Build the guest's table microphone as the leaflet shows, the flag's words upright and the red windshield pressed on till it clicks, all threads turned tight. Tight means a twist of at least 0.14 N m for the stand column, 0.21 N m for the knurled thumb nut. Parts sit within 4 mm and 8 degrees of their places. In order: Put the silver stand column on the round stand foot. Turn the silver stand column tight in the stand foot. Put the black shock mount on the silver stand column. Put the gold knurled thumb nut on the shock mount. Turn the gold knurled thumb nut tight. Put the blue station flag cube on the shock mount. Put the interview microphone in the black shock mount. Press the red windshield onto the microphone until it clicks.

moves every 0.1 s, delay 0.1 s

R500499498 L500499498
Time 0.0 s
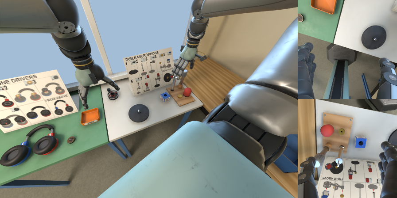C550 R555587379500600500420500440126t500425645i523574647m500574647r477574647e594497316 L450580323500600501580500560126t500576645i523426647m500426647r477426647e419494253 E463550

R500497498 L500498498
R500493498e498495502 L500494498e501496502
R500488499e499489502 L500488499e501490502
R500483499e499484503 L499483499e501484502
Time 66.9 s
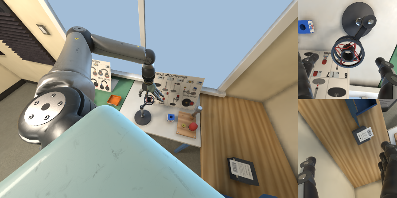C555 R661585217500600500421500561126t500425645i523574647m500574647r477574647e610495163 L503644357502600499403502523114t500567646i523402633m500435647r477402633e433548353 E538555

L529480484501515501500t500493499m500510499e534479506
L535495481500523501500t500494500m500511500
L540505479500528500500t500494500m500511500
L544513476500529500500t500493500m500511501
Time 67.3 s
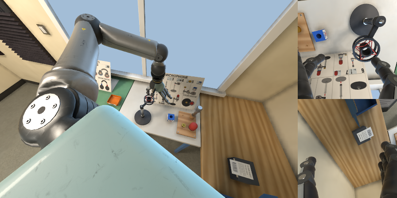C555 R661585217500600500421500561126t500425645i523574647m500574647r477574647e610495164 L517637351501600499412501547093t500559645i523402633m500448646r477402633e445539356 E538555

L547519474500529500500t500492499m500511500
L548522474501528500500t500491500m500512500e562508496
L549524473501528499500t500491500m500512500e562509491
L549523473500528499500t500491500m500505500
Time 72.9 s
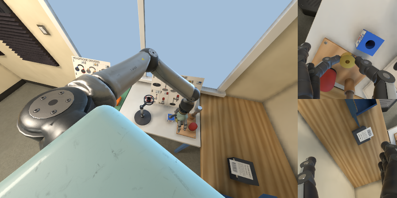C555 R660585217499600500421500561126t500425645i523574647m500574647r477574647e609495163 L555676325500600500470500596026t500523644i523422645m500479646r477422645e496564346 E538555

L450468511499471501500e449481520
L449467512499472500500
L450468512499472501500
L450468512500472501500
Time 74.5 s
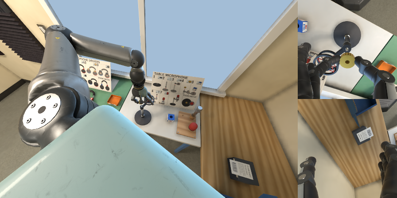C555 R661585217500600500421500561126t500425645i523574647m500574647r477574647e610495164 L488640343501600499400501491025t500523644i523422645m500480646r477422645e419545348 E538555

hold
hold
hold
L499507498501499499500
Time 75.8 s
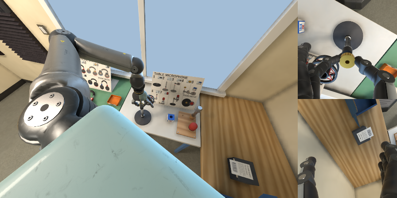C555 R661585217500600500421500561126t500425645i523574647m500574647r477574647e610495164 L488648342502600501401502490025t500523644i523422645m500480646r477422645e419548348 E538555

L499500499
L500501499
L500502499
L499502499
L499503499
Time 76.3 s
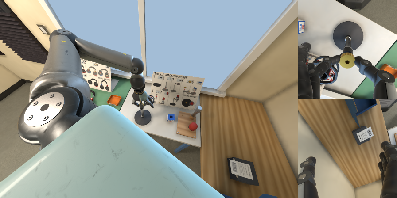C555 R661585217500600500421500561126t500425645i523574647m500574647r477574647e610495164 L489649342502600501401502490025t500523644i523422645m500480646r477422645e420549348 E538555

L499503500
L499503500
L499502499
L499502499
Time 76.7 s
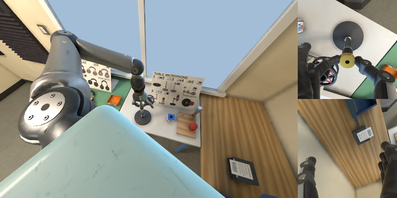C555 R661585217500600500421500561126t500425645i523574647m500574647r477574647e610495164 L489650342502600501401502490025t500522644i523422645m500479646r477422645e420549348 E538555

L499502499
L499502499
L499499499
hold
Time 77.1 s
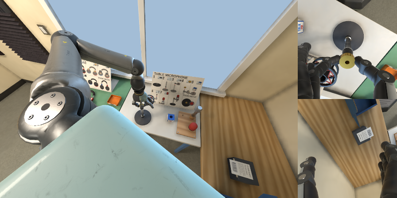C555 R661585217500600500421500561126t500425645i523574647m500574647r477574647e610495164 L489651342502600501401502490025t500522644i523422645m500480646r477422645e420550349 E538555

hold
hold
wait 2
L498500500500500501500
L498500500500502502500
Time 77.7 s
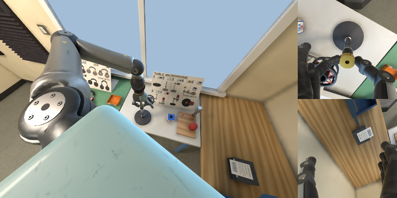C555 R661585217500600500421500561126t500425645i523574647m500574647r477574647e610495164 L489650342502600501401502490025t500522644i523422645m500479646r477422645e420549348 E538555

L498500500500511501500
L498500500500522500500
L498500500500535500500
L498500500500546500500
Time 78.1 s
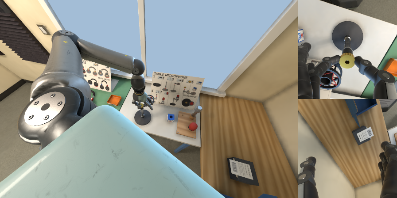C555 R661585217500600500421500561126t500425645i523574647m500574647r477574647e610495164 L488650342501600501401501514025t500522644i523422645m500479646r477422645e421549349 E538555

L498500500500551500500e503496501
L499500500500552500500
L499500500500551500500
L499500499500551499500
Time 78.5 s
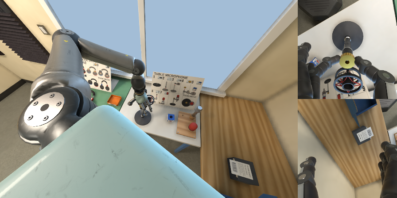C555 R661585217500600500421500561126t500425645i523574647m500574647r477574647e610495164 L488651342500600500438500579025t500522644i523422645m500480646r477422645e422549349 E538555

L499500499500551499500e503497501
L499500499500552499500
L500500499500552499500
L500500498501551499500
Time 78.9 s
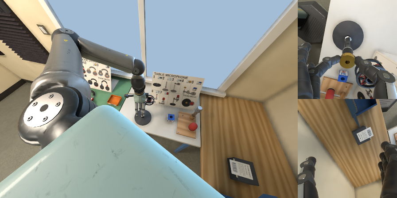C555 R661585217500600500421500561126t500425645i523574647m500574647r477574647e610495163 L488651342500600500511500599025t500523644i523422645m500480646r477422645e422548349 E538555

L500500498501551500500e504497502
L499500498500551500500
L499499497500552500500
L499500497500552499500e504496501
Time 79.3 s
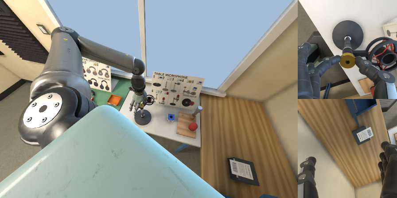C555 R661585217500600500421500561126t500425645i523574647m500574647r477574647e610495163 L488650342500600500577500563025t500523644i523422645m500480646r477422645e422547349 E538555

L499500497500552499500
L499500497500553499500
L499500496500553500500
L498500496500551500500
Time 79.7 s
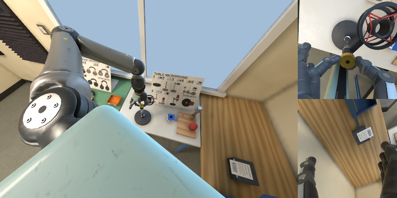C555 R661585217500600500421500561126t500425645i523574647m500574647r477574647e610495163 L488651343501600501600499490025t500523644i523422645m500480646r477422645e422546349 E538555

L498500496500552500500e502497501
L498500496500551500500e501499501
L497500496499552500500e499505500
L497500497499551500500t500488496m500518493e498503500
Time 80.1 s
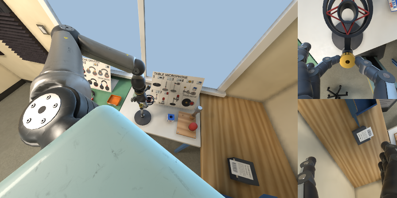C555 R661585217500600500421500561126t500425645i523574647m500574647r477574647e610495163 L488650342500600501564501423026t500523644i523422645m500480646r477422645e423546349 E538555

L497500497500541500500t500496499m500506498
L497500497500529500500t500501500m500500501
L496500497499516500500m500501500
L497500498t500501500m500501500
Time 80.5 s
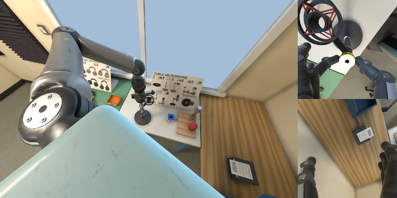C555 R661585217500600500421500561126t500425645i523574647m500574647r477574647e610495163 L488651342500600501514501401029t500524644i523422645m500477647r477422645e422547349 E538555

Lt500501500m500501499
Lt500503500m500499499
Lt500505500i500492496m500496499r500492496
Li500486492m500495500r500486492
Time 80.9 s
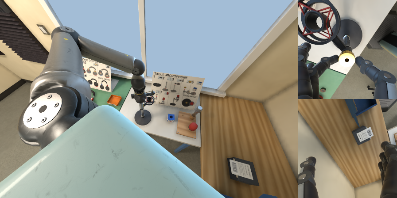C555 R661585217500600500421500561126t500425645i523574647m500574647r477574647e610495163 L488651342500600500513500401032t500525644i523422645m500476646r477422645e422547349 E538555

L499499499500499500500i500482488r500486492
L500499500500494500500t500502501i500487491r500487491
L500499500500488500500i500489492r500488491
L500500499500480500500r500491493
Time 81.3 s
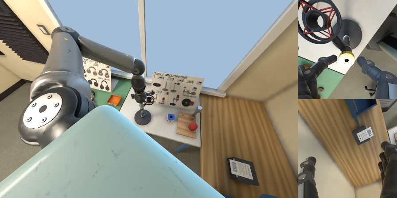C555 R661585217500600500421500561126t500425645i523574647m500574647r477574647e610495164 L488651342500600500519500402040t500529645i523404634m500471646r477406636e422547350 E538555

L499500499500472500500i500495496r500494495
L499499500500461501500e503498501
L499499500500451501500
L500499500501446501500
